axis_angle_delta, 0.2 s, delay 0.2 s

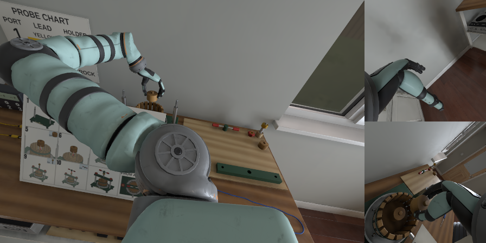R 208 -652 1011, -1 0 -100, -99 -16 1, 37, tips 13 14 104, 18 64 105, 3 64 105. L 396 397 1072, 0 0 -100, -100 0 0, 81, tips 13 10 103, 18 -89 104, 3 -89 105. Base. Head -85 38. Camera 88 -86 1344, -3 -79 -62, -98 -9 17

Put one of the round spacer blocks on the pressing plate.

right position: 1.1 -0.5 -4.7; rotation: -0.25 -0.96 0.08 0.6; gripper: 2.2; thumb: 0.1 1.5 -0.3; index: -0.1 -1.0 -0.2; middle: 0.0 -0.6 -0.1
left position: 0.0 0.0 0.0; rotation: 0.39 0.92 0.08 0.1
base: 0.0 0.0 0.0
head: 0.1 0.0
